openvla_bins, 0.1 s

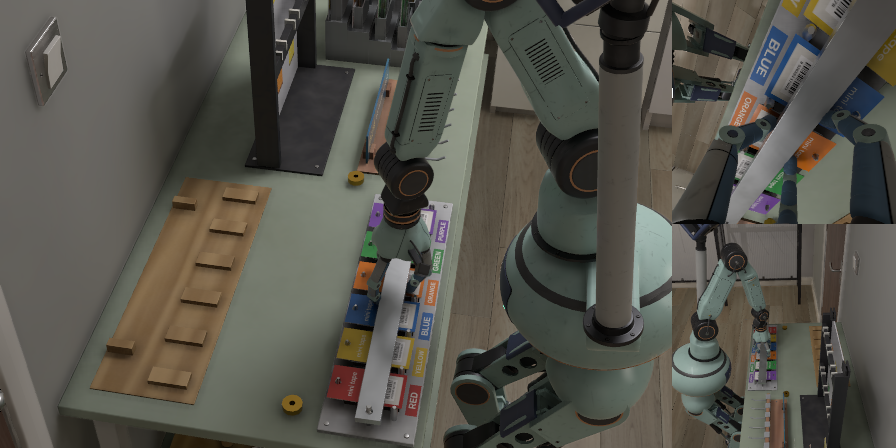R 107 99 1758, 1 73 68, -98 -12 15, 62, tips 0 -18 150, 38 32 147, -37 32 147. Base. Camera 2121, 0 -73 -68

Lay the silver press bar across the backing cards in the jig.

128 128 128 128 128 128 119 128 126 128 130 129 128 126 129 128 128 128 128
